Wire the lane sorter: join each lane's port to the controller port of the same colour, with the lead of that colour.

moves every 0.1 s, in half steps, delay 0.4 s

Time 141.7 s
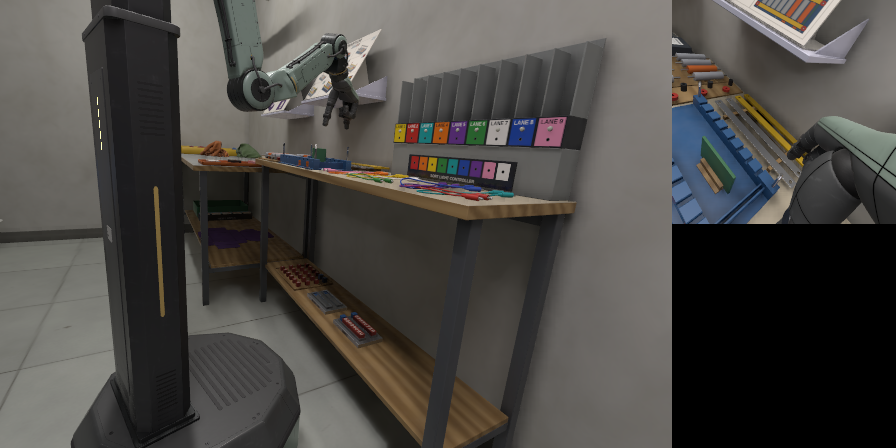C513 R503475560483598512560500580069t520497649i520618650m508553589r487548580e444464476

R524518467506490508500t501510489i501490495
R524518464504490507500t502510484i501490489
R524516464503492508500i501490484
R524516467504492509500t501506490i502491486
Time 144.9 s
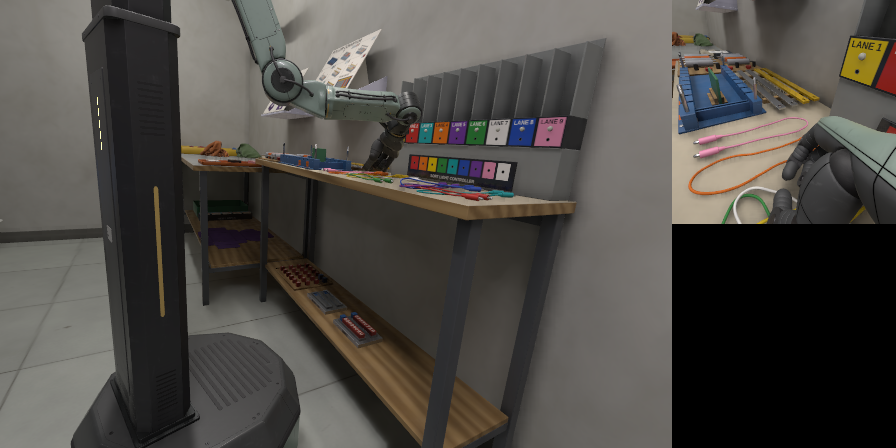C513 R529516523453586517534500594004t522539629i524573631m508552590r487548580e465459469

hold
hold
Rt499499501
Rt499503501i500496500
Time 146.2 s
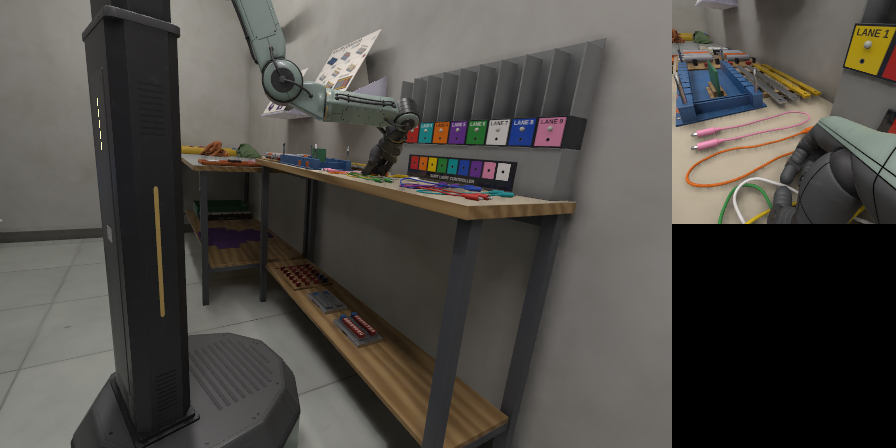C513 R529519523453587517534500594000t523543629i525565631m508552590r487548580e466459469

Rt499505498i501495497m500500498r500501498
Rt500510495i502491494m500499496r500500496
Rt500513494i502489493
Rm500500496r500500496
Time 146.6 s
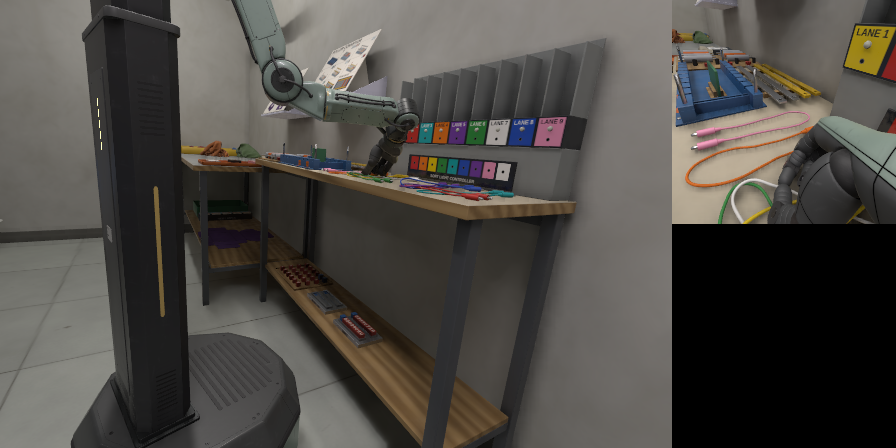C513 R529519523453587517534500594000t524544629i525562631m508552590r487548580e466459469

Ri502489493m500500496r500500497
Rm500500496r500500497
Rm500500496r500501497
Rm500500496r500501497
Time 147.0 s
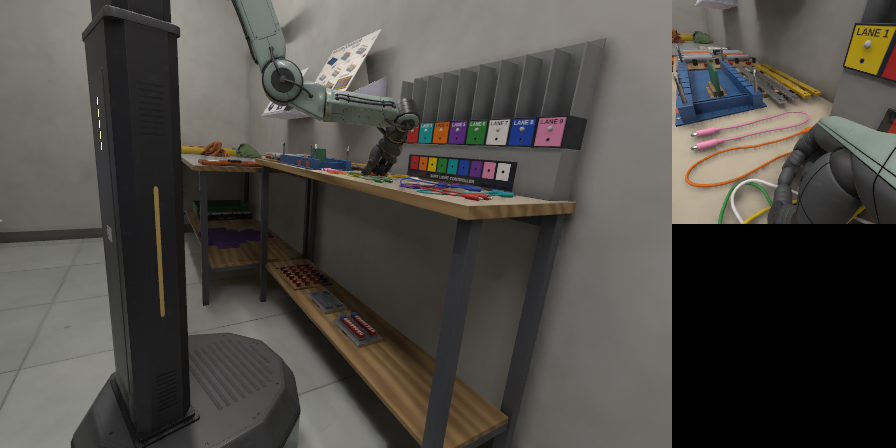C513 R529519523453587517534500594000t524545628i526561631m508551586r487548576e466459469

Rm500500496r500501497
Rr500501497
Rm500501498r500501497
Rm500501498r500501498
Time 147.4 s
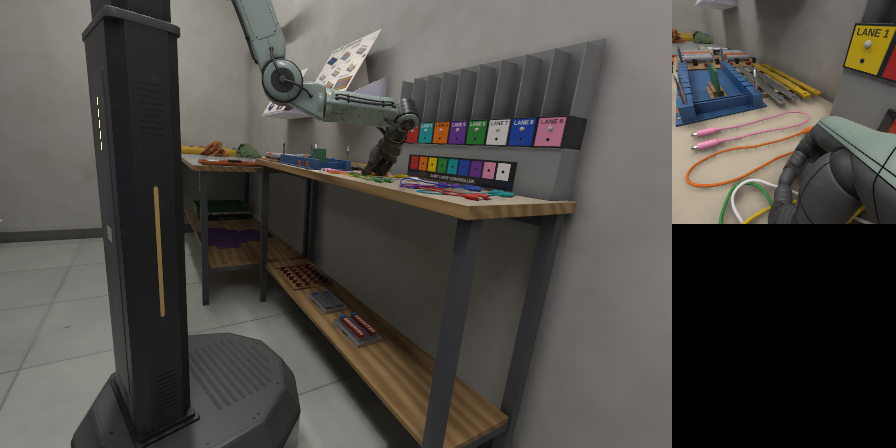C513 R529519523453587517534500594000t524545628i525561631m508552581r487549572e466459469

Rm500502498r500502498
hold
R495498503
R491486504
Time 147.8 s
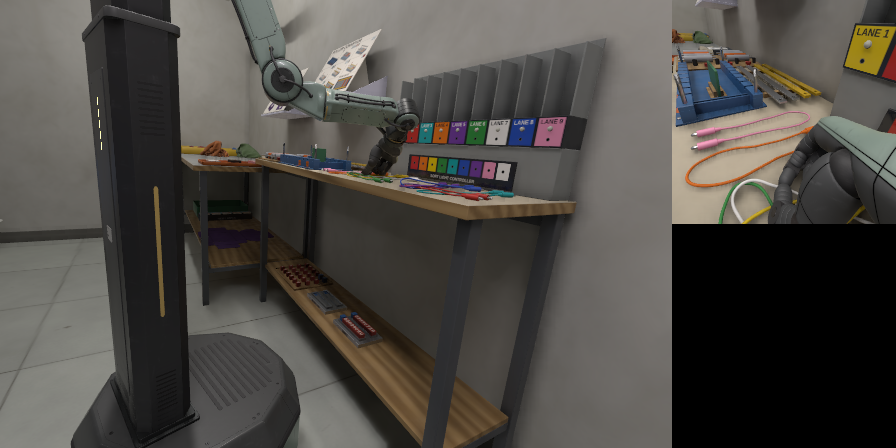C513 R529519523453587517534500594000t524545628i525561631m508552578r486550569e465459469

R477482508
R463486513t500509496i502491495
R452492515t500508496i502492495
R449494517t499506497i501494496
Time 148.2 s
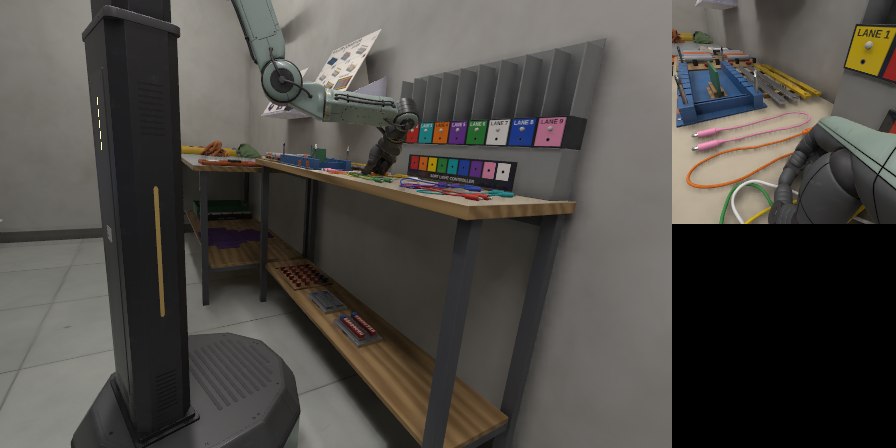C513 R528518523453587517534500594000t524545629i525561631m508554576r486552567e464460469

R449492517i500493496
R449490517t499508496i500492495
R450488519t500509495i502491494
R452486518501504502500t500510495i502490494
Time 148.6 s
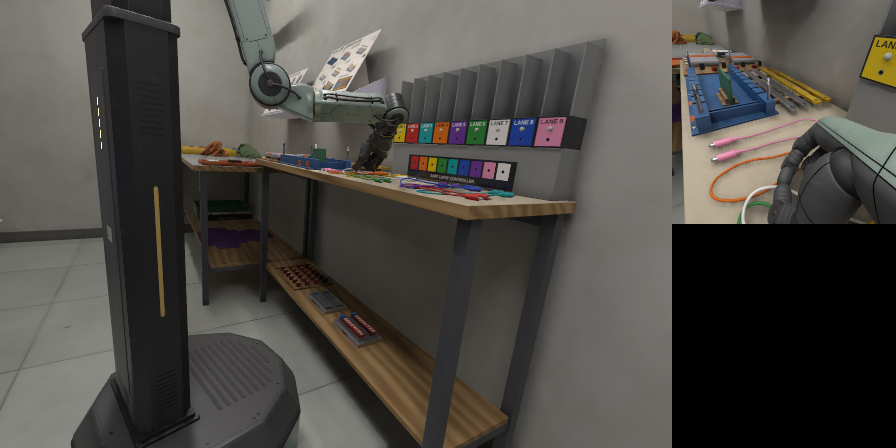C513 R518515527453587517534500594000t524545629i527562631m508554576r486552567e455463468

R453482520501506502500t499509495i501491494
R453480520500506500500t498506497i497495496
R455478519500506500500t498507496i498493495
R456476517501506502500t500508496i501491495
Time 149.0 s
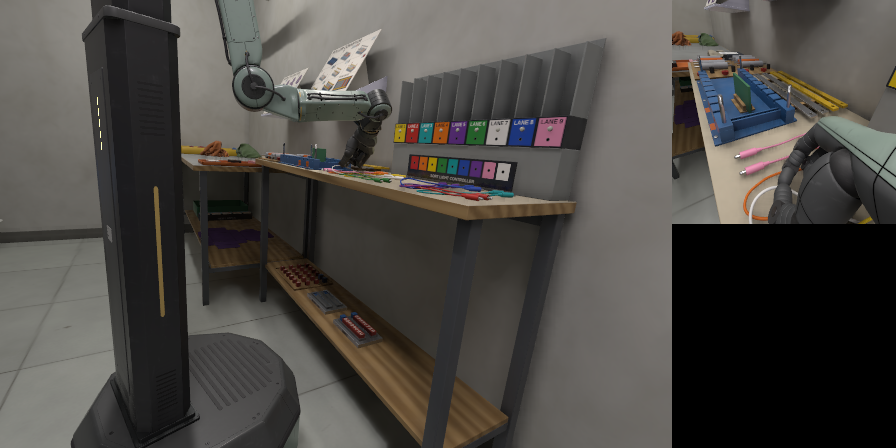C513 R507512531453587518536500593000t525545629i529561631m508554576r486552567e444465467

R459470518501506502500t500510495i502490494
R462466519501506502500t500511494i502489493
R467462515502506499500t500512494i501488492
R473458513500506500500
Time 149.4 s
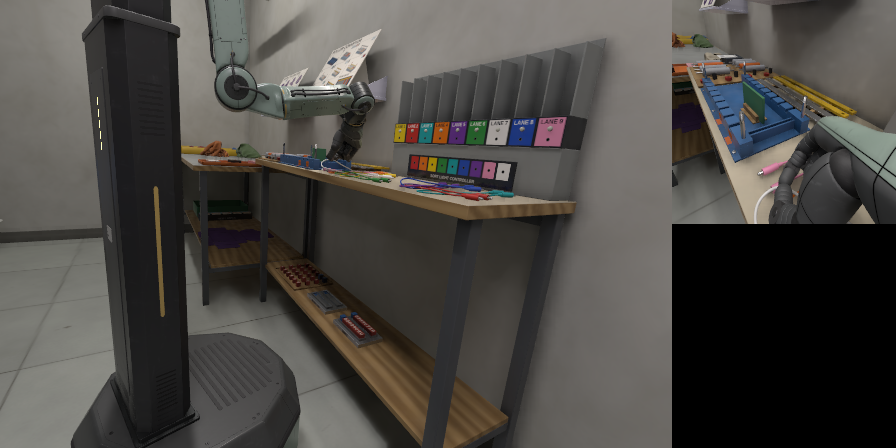C513 R497507535454587520540500592000t523545629i525562631m508554576r486552567e434466465

R476454511501508502500
R479452512501506502500i501488492
R482450512501506502500
R482450512501506502500
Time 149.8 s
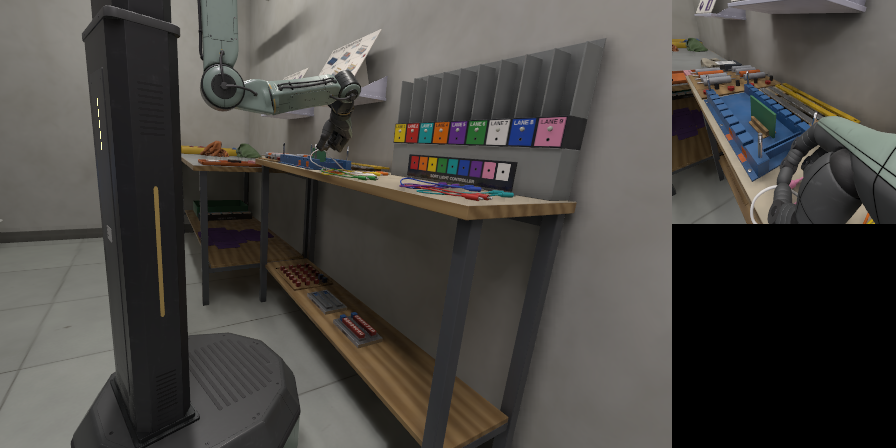C513 R489499539456587522545500590000t524546629i527561631m508554576r486552567e428466462

R482454510500506500500
R484458508500504500500
R489470505
R497488502501502502500
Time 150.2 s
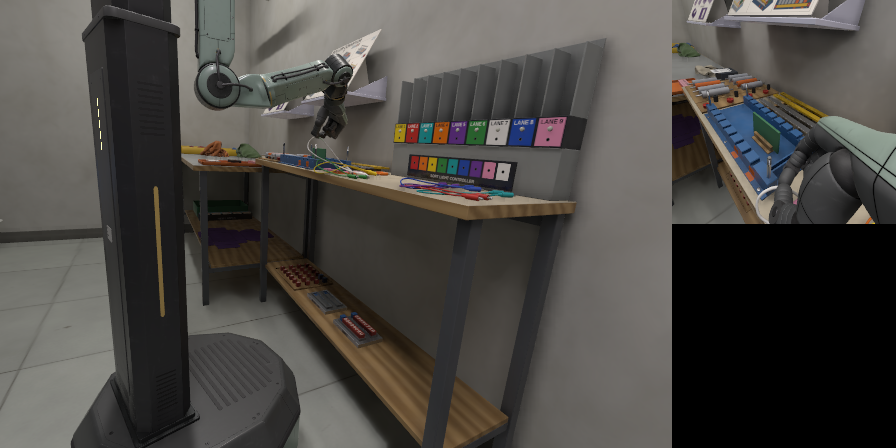C513 R485488542457587525549500587000t523546629i525561631m508554576r486552567e426466461

Rt500511494i502489493
Rt500507496i502493495
Rt500506497i501494496
hold
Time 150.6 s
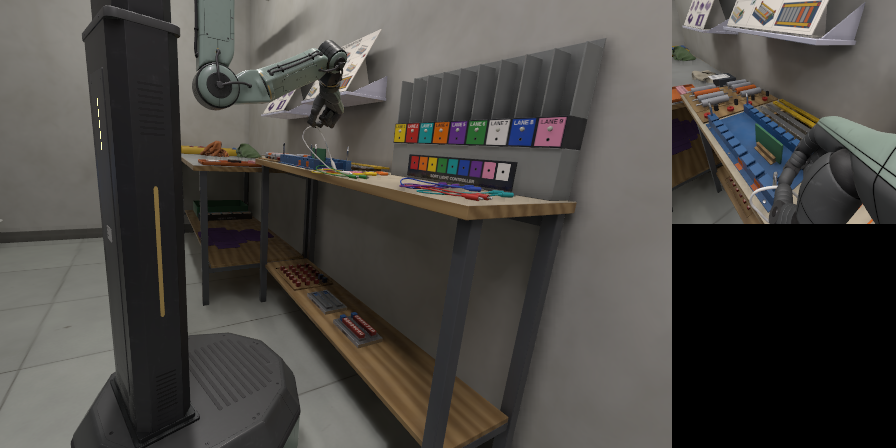C513 R482481543457587526552500586000t523546629i525561631m508554576r486552567e426466461

R501498502
R509488503
R518474505
R525466505500502500500
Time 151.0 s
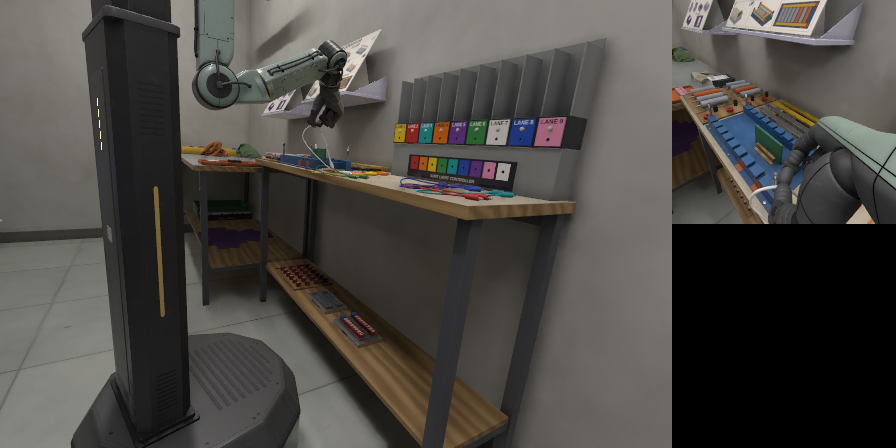C513 R482481543457586526552500586000t523545629i526562631m508554576r486552567e426466461

R528464505
R527462504500502500500
R527460504
R525460505500502500500
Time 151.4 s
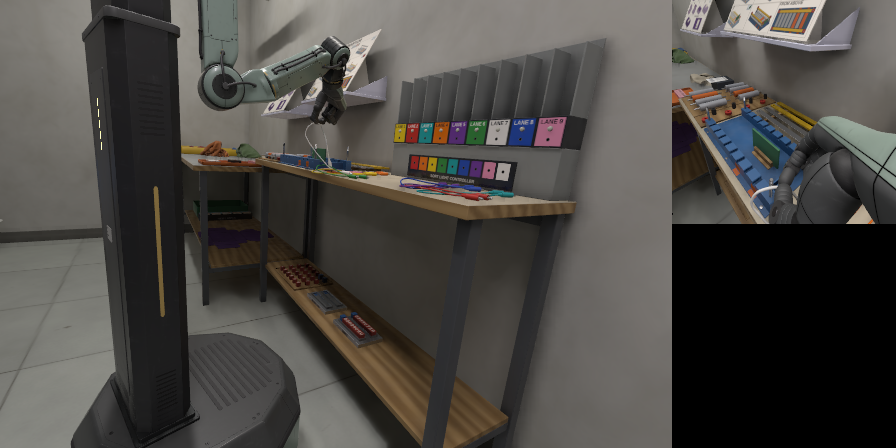C513 R486476544457587527552500585000t523545629i525562631m508554576r486552567e430466463

R524462503
R524460503500502500500
R523458502500504500500
R522458500
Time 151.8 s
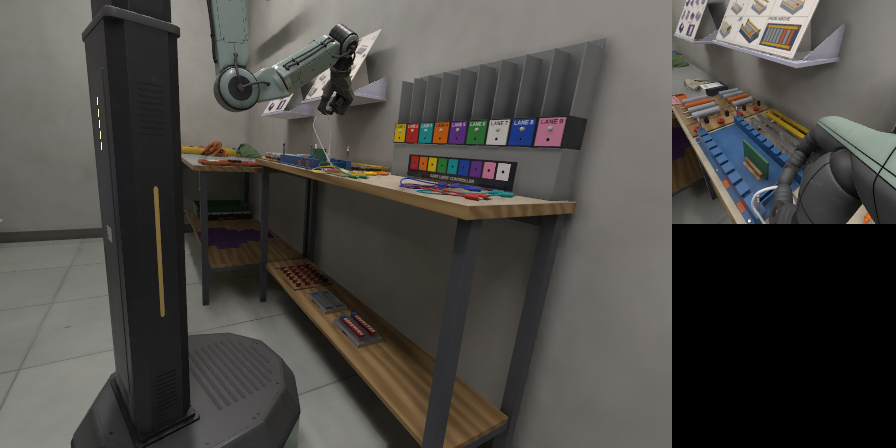C513 R492468545458587527554499584000t523545629i525562631m508554576r486552567e439466468

R521458498500502500500
R521458498500504500500
R519458497
R518456498500502500500
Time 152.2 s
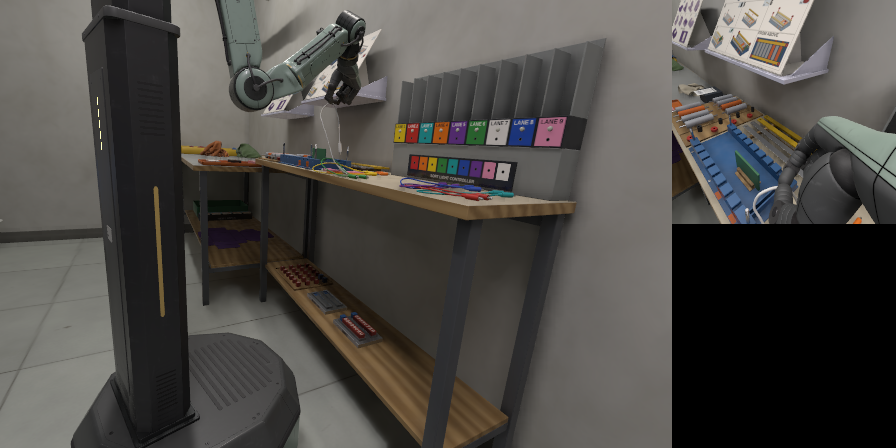C513 R497458545458587528555500583000t523545629i525562631m508554576r486552567e447464471

R518456498500502500500
R517460496498502501500
R517464496498502501500
R511476498500502500500
